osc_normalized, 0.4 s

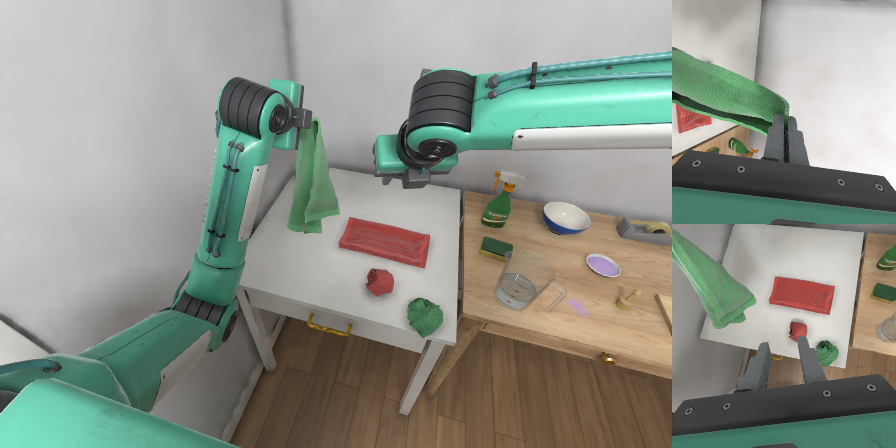R 600 45 1261, 55 19 -82, 34 -94 0, 32. L 703 257 1289, 87 -1 -49, 49 0 87, 3. Base. Head 16 44. Camera 135 24 1586, 69 20 -70, 28 -96 0

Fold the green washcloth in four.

[0.000, 0.000, 0.000, 0.000, 0.000, 0.000, 0.41, 0.000, 0.000, 0.000, 0.000, 0.000, 0.000, 0.99, 0.000, 0.000, 0.000, 0.000, 0.000]
